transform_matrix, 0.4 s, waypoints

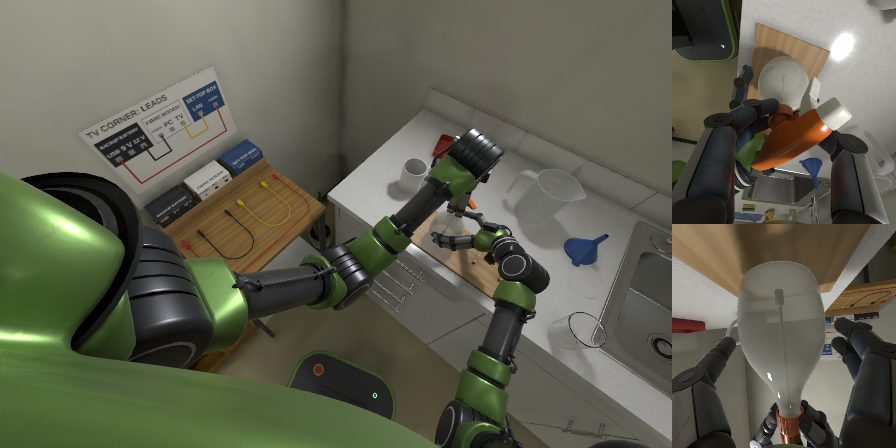R 603 -127 86, 37 77 -51, -90 44 0, 108, tips 0 -64 145, 12 62 146, -12 61 147. L 609 -114 175, -2 -15 -99, 99 -12 -1, 17, tips 0 17 144, 12 -13 145, -12 -21 146. Base. Camera 98 24 772, 48 20 -85, 37 -93 0
right matrix: -0.223 -0.900 0.374 0.603 -0.460 0.436 0.774 -0.127 -0.860 0.001 -0.511 0.086; gripper: 0.108; thumb: 0.000 -0.064 0.145; index: 0.012 0.062 0.146; middle: -0.012 0.061 0.147
left matrix: 0.119 0.993 -0.025 0.609 0.982 -0.121 -0.145 -0.114 -0.147 -0.007 -0.989 0.175; gripper: 0.017; thumb: 0.000 0.017 0.144; index: 0.012 -0.013 0.145; middle: -0.012 -0.021 0.146
base: 0.000 0.000 0.000

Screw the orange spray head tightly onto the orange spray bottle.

right matrix: -0.402 -0.614 0.679 0.600 -0.310 0.789 0.530 -0.125 -0.862 0.003 -0.507 0.086; index: 0.012 0.063 0.146; middle: -0.012 0.062 0.147
left matrix: -0.429 0.901 0.063 0.605 0.891 0.434 -0.133 -0.113 -0.147 -0.001 -0.989 0.176; gripper: 0.002; thumb: 0.000 -0.015 0.125; index: 0.012 0.007 0.135; middle: -0.012 0.015 0.126
